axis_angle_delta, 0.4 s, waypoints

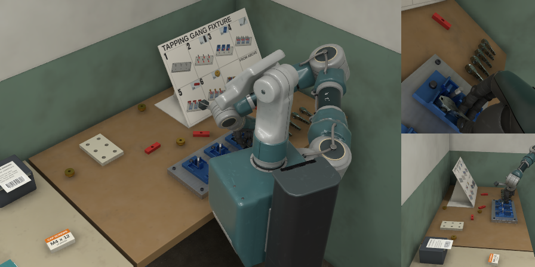R 473 -171 50, -2 -8 -100, 43 -90 7, 1, tips 15 38 124, 23 54 125, 6 53 125, -10 43 56, -22 42 51. Base. Camera -713 475 1159, 72 -30 -62, -38 -92 0

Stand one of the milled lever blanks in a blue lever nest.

position: 0.0 0.0 0.0; rotation: 0.31 0.30 -0.90 0.2; gripper: 0.7; thumb: 0.0 -0.3 0.0; index: 0.0 0.4 0.0; middle: 0.0 0.4 0.0; ring: 0.0 0.0 0.0; little: 0.0 0.0 0.0
base: 0.0 0.0 0.0
